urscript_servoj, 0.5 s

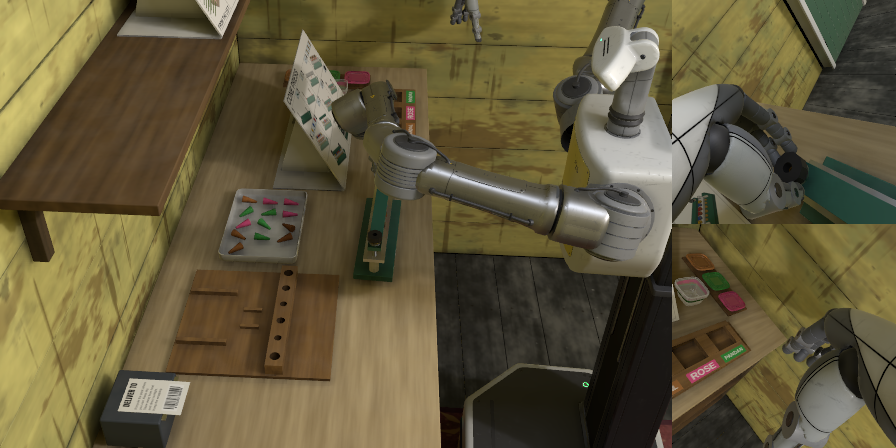R joints 72 134 -57 111 -93 86 -115, 347 -610 331, 0 0 -100, 42 -91 0, 104, tips 9 -10 133, 25 112 135, 7 113 135, -11 113 131. L joints 100 15 -81 78 130 -58 -54, 528 -225 120, 0 0 -100, 58 82 0, 26, tips 15 -28 134, 26 -72 136, 5 -69 135, -11 -44 65. Torso joints 639. Base. Camera 447 1370 1189, 10 -78 -61, -99 -12 0
servoj([1.2546, 2.3345, -0.9999, 1.9450, -1.6177, 1.5047, -2.0081]) # right
rq_move(0) # right
set_thumb([0.009, -0.010, 0.133]) # right
set_index([0.025, 0.112, 0.135]) # right
set_middle([0.007, 0.113, 0.135]) # right
set_ring([-0.011, 0.113, 0.131]) # right
servoj([1.7516, 0.2623, -1.4195, 1.3612, 2.2692, -1.0073, -0.9389]) # left
rq_move(190) # left
set_thumb([0.015, -0.028, 0.134]) # left
set_index([0.026, -0.072, 0.136]) # left
set_middle([0.005, -0.069, 0.135]) # left
set_ring([-0.011, -0.044, 0.065]) # left
set_torso([0.639])
set_base([0.000, 0.000, 0.0000])

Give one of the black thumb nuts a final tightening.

servoj([1.2537, 2.3323, -0.9966, 1.9456, -1.6184, 1.5078, -2.0061]) # right
servoj([1.8137, 0.3711, -1.4407, 1.4762, 2.3120, -0.9570, -0.8501]) # left
rq_move(155) # left
set_thumb([0.014, -0.020, 0.134]) # left
set_index([0.025, -0.081, 0.135]) # left
set_middle([0.006, -0.080, 0.135]) # left
set_ring([-0.011, -0.044, 0.069]) # left
set_base([0.000, 0.000, 0.0004])
